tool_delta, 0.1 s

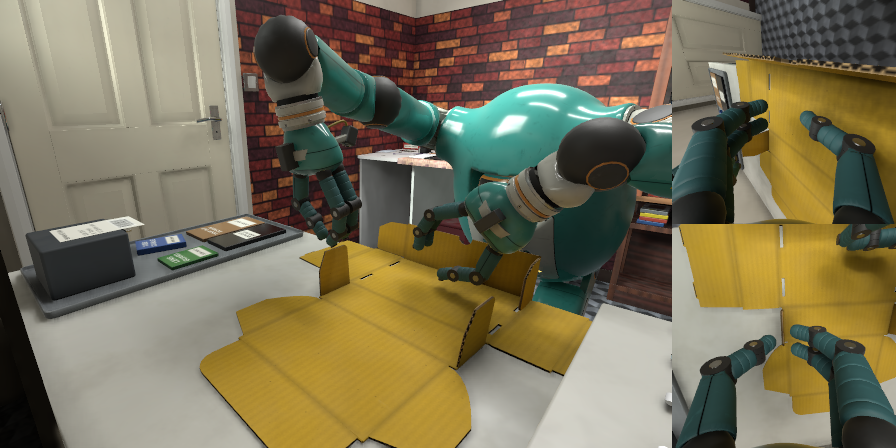R -12 162 487, 20 98 6, 69 -9 -72, 15, tips 0 -17 144, 12 15 145, -12 15 145. L 142 205 497, -51 67 54, 47 74 -49, 35, tips 0 27 145, 12 -26 146, -12 -26 146. Base. Camera 252, 0 30 96, 100 2 0

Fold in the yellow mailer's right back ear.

R499500500500500500507t500497502i500504501m500504501 L500500500500500500499t500500500i500500501m500500501 B500500500
